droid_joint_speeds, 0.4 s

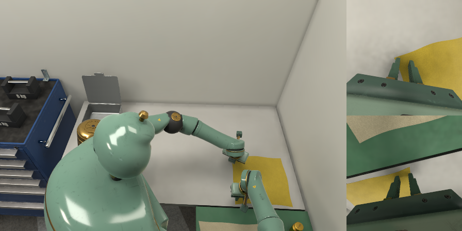R joints 84 24 -101 82 -122 75 -15, 526 -92 28, 7 12 -99, -82 58 1, 23. L joints 84 1 -110 47 -134 74 -115, 647 81 25, 37 19 -91, 45 -89 -1, 23. Torso joints 326. Base. Camera 12 -391 1131, 35 58 -74, 85 -52 -1

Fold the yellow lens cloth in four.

[-0.03, -0.04, 0.00, -0.08, 0.01, -0.02, -0.02, 0.79, -0.03, -0.03, 0.00, -0.06, 0.00, -0.03, -0.01, 0.79, 0.000, 0.000, 0.000, 0.000]
